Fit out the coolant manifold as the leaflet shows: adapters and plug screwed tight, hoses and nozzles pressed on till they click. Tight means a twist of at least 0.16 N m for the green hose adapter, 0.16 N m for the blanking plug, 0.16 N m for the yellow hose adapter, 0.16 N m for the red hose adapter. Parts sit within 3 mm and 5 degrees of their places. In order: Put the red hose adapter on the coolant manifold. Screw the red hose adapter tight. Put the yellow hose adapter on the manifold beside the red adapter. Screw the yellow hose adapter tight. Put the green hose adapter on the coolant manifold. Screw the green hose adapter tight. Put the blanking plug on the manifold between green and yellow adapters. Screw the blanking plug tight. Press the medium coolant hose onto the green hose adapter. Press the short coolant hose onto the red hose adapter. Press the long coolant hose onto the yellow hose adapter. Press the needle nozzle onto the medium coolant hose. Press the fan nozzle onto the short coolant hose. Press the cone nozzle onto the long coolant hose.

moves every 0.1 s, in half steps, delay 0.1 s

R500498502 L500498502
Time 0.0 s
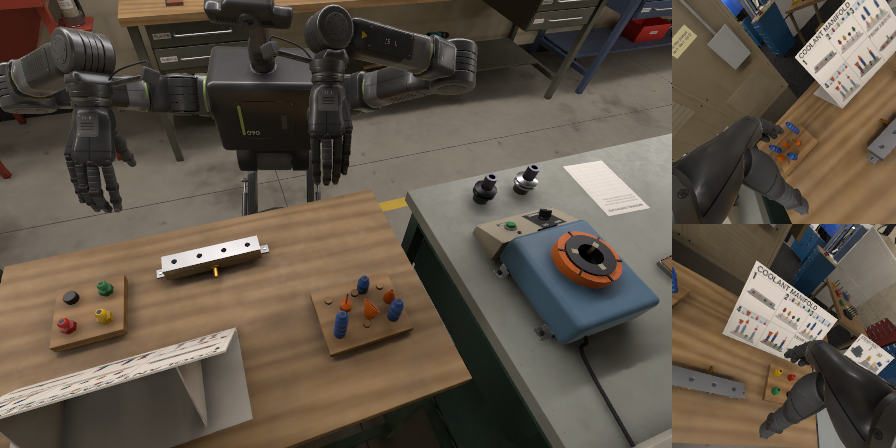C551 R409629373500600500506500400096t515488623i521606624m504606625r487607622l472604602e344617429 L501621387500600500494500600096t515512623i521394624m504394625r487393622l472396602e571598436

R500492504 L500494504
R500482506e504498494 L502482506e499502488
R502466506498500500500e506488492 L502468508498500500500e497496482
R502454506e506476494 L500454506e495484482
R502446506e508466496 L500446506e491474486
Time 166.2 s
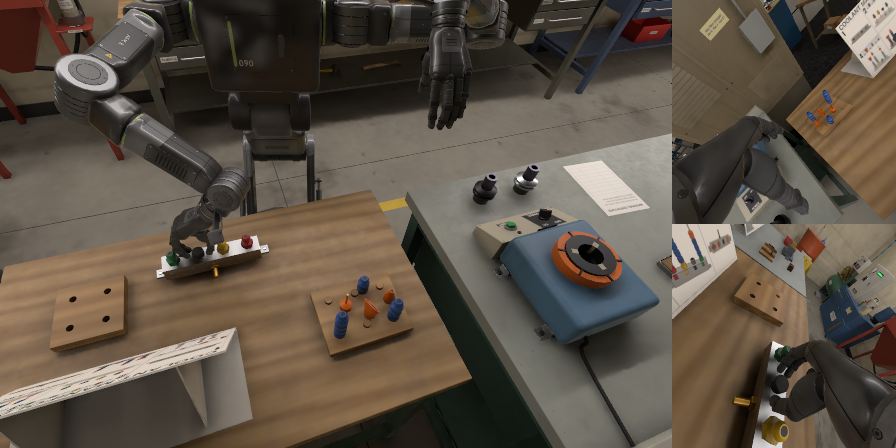C551 R430685373500600500401500484034t515522625i524571625m507571626r490540566l479539560e393598402 L555604411500600500494500600096t515512623i521394624m504394625r487393622l472396602e600595485

R496498503500386498500
R496498503500388498500e427476525
R496498503500386498500e405498536 Le500500502
R498498502500386498500e394512546
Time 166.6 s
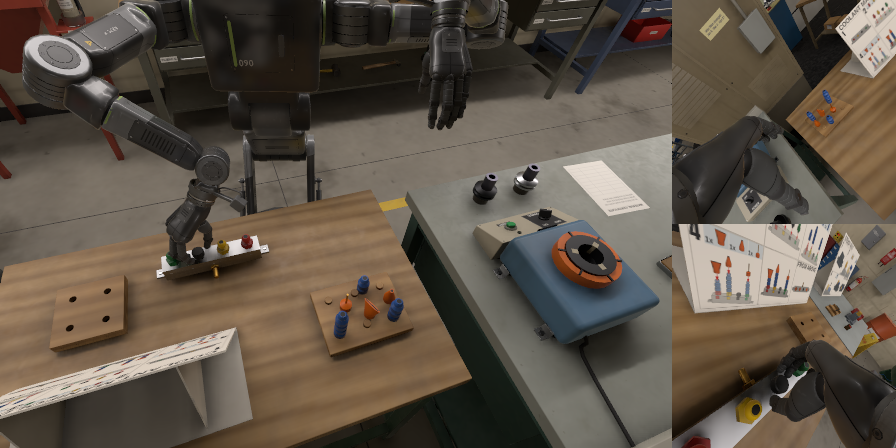C551 R430685373500600501440500420034t515522625i524571625m507571626r490540566l479539560e381592406 L555604411500600500494500600096t515512623i521394624m504394625r487393622l472396602e600594485

R496502503500386498500e388528559
R496496499500386498500e392530567
R496498499500388498500
R495500497500390498500
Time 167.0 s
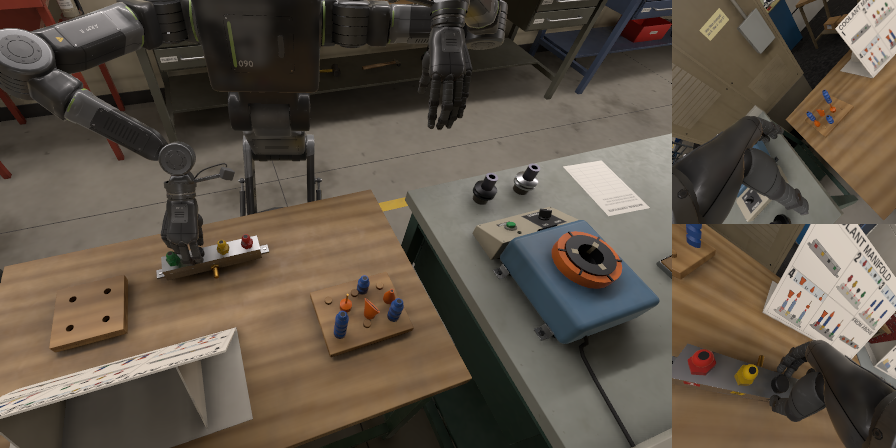C551 R430685374499600501514501401034t515522625i524571625m507571626r490540566l479539560e361596416 L555604411500600500494500600096t515512623i521394624m504394625r487393622l472396602e600595485

R497498496499412496500e490456512
R497496494499436496500e504462501
R497496494500466498500
R497498496
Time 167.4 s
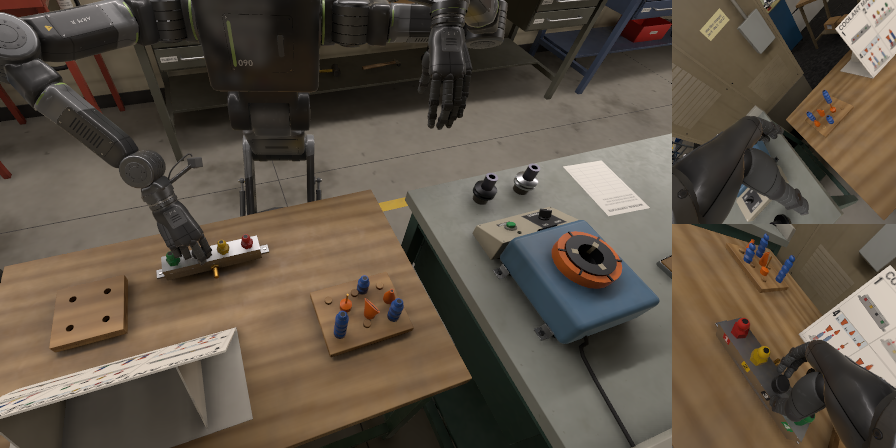C551 R430685374500600501569501428034t515522625i524571625m507571626r490540566l479539560e356590419 L555604411500600500494500600096t515512623i521394624m504394625r487393622l472396602e600595485

hold
hold
hold
R498500500498500498500t500505500i500496500m500494500e489516506
R496500501498502498500e485518509
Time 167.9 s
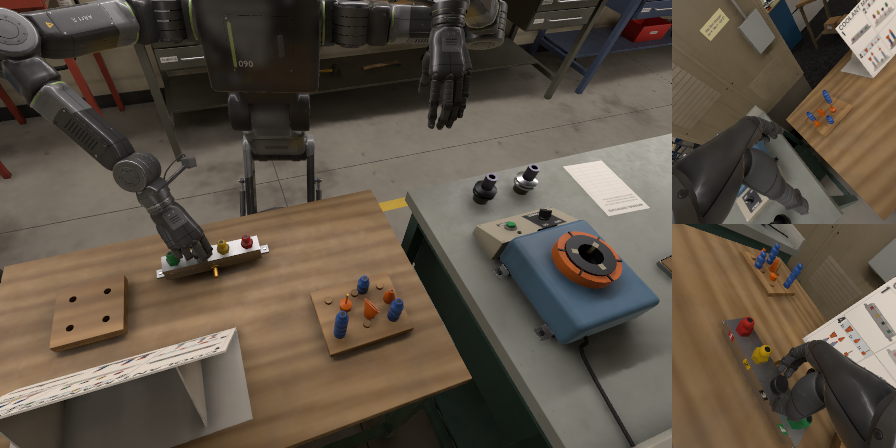C551 R430684373500600501573501432034t515522625i524571625m507571626r490540566l479539560e357588419 L555604411500600500494500600096t515512623i521394624m504394625r487393622l472396602e600595485

Rt500505500i500496500m500494500e487520508
R496500501500504500500t500505500i500495500m500495500
R498498502500506500500t500505500m500499500
R498498502500510500500t500501500i500498500
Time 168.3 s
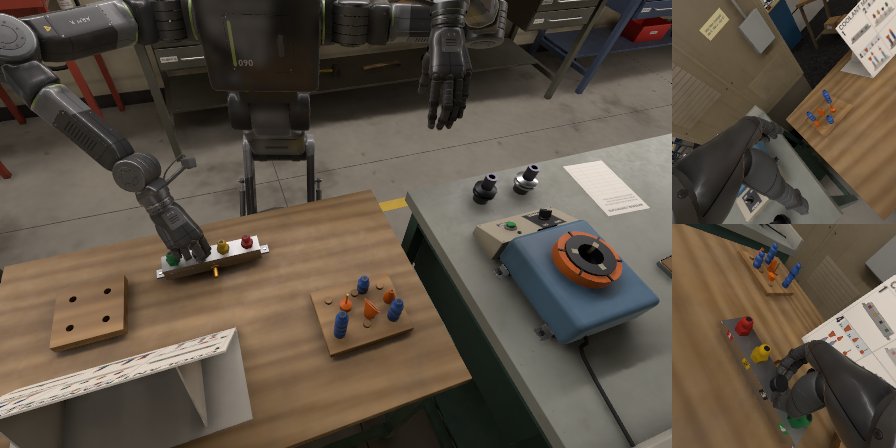C551 R430685373500600500572499431023t515528625i524567625m507565626r490540566l479539560e355592420 L555604411500600500494500600096t515512623i521394624m504394625r487393622l472396602e600595485

R498500502500524500500t501514496i499494498m499492496r500500499l500500499
R500500502500544500500t503523491i498489496m499486494r500500497l501500497
R500500502500576500500t503520493i498491497m499488495
R500498502500602500500i498490498m499488496r500500497
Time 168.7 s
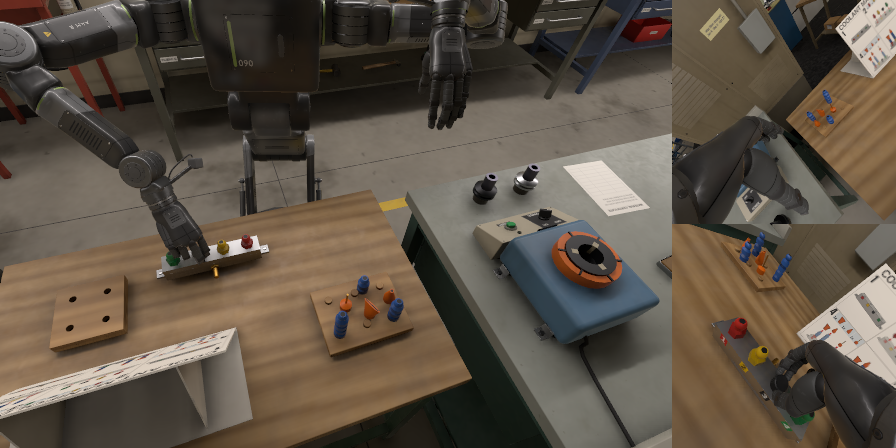C551 R430685374500600500561500420020t514530624i524565625m506565625r490540565l479539558e353597422 L555604411500600500494500600096t515512623i521394624m504394625r487393622l472396602e600595485

R500498502500616500500t503521493i498489497m499487495r500500497l501500497e547546464
R502498500500620500500t503524491i498487496m500486494e570530448
R502498500500620500500r500500497
R502498500500622500500t502523492i498489496m500487495r500500497l500500498
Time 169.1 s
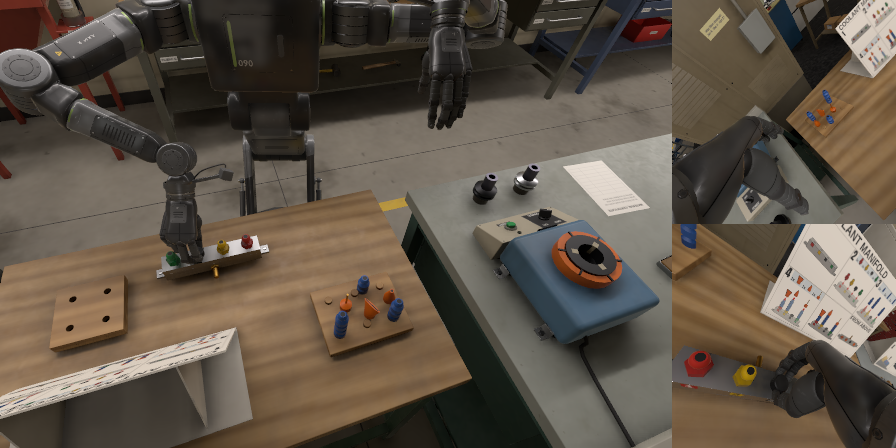C551 R430685374501600500493500400019t515530624i524564625m506564625r491540561l480539555e360607417 L555604411500600500494500600096t515512623i521394624m504394625r487393622l472396602e600595485

R502498500500622502500t502522493i498490497m499488496
R502498500500620502500t503521493r499501497l500501498e591530462
R502498500502620502500t503520494i499491498m500489496e593498462
R500500500502620500500t503518494i499492498m500490496l500501499e589468465
